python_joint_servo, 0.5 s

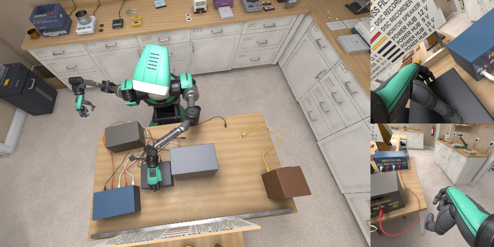R joints 145 137 -61 129 108 -102 40, 245 -459 157, 29 39 -87, 82 -57 2, 14, tips 17 26 107, 17 68 107, 6 43 74, -10 40 66, -21 39 60. L joints 123 3 -84 55 62 -73 56, 730 -50 116, 16 -4 -99, -99 -1 -16, 91, tips 46 35 108, 21 -75 125, 4 -67 119, -12 -64 113, -24 -58 99. Torso joints 102. Base. Camera 851 171 1110, -43 0 -90, 10 99 -5
right.servo_j([2.528, 2.383, -1.067, 2.249, 1.884, -1.772, 0.694])
right.gripper.move(0.014)
right.move_thumb(0.017, 0.026, 0.107)
right.move_index(0.017, 0.068, 0.107)
right.move_middle(0.006, 0.043, 0.074)
right.move_ring(-0.010, 0.040, 0.066)
right.move_little(-0.021, 0.039, 0.060)
left.servo_j([2.143, 0.059, -1.472, 0.964, 1.080, -1.279, 0.970])
left.gripper.move(0.091)
left.move_thumb(0.046, 0.035, 0.108)
left.move_index(0.021, -0.075, 0.125)
left.move_middle(0.004, -0.067, 0.119)
left.move_ring(-0.012, -0.064, 0.113)
left.move_little(-0.024, -0.058, 0.099)
torso.move(0.102)
base.move(0.000, 0.000, 0.000)

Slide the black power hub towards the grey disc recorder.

right.servo_j([2.526, 2.374, -1.061, 2.240, 1.887, -1.774, 0.697])
right.move_middle(0.006, 0.043, 0.073)
left.servo_j([2.140, 0.049, -1.455, 0.946, 1.071, -1.285, 0.954])
left.gripper.move(0.082)
left.move_thumb(0.056, 0.029, 0.109)
left.move_index(0.021, -0.069, 0.125)
left.move_middle(0.004, -0.071, 0.123)
left.move_ring(-0.012, -0.074, 0.120)
left.move_little(-0.026, -0.066, 0.105)
torso.move(0.100)
base.move(0.000, -0.001, -0.001)
